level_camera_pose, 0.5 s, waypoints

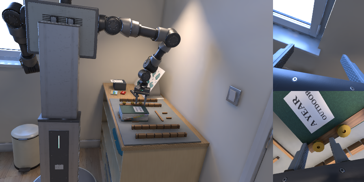R 97 562 1358, 0 100 0, -99 0 17, 50. L -821 218 1650, -34 49 80, 91 -2 41, 110. Base. Camera 652, 4 33 94, 99 -12 0
R524640590500600500401500517050 L295554663466549580591498541110 B500500500

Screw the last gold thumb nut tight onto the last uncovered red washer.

R524633589500600500401500517050 L295555663
